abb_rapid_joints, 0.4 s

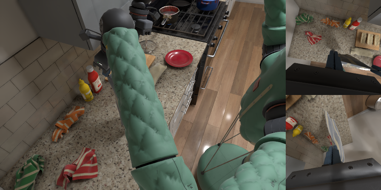R joints 161 4 -141 97 -2 49 -35, 685 144 931, 15 39 -91, -94 35 0, 2. L joints 129 55 -97 108 101 -90 45, 725 286 934, 42 -6 -91, -14 -99 0, 2. Torso joints 680. Base. Camera 411 681 1366, 27 -58 -76, -94 -33 -8
T_ROB_R: MoveAbsJ [160.7,4.3,-140.8,96.9,-1.9,49.2,-34.5], vmax, fine, tool0;
T_ROB_R: g_MoveTo 1.8;
T_ROB_L: MoveAbsJ [129.4,55.2,-96.8,107.8,101.2,-89.7,44.7], vmax, fine, tool0;
T_ROB_L: g_MoveTo 1.7;
Set_torso [680.1];
Set_base [0.0,0.0,0.0];

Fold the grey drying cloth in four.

T_ROB_R: MoveAbsJ [160.7,4.4,-140.8,97.0,-1.9,49.2,-34.6], vmax, fine, tool0;
T_ROB_R: g_MoveTo 0.1;
T_ROB_L: MoveAbsJ [129.4,55.2,-96.7,107.9,100.9,-89.5,44.4], vmax, fine, tool0;
T_ROB_L: g_MoveTo 45.6;
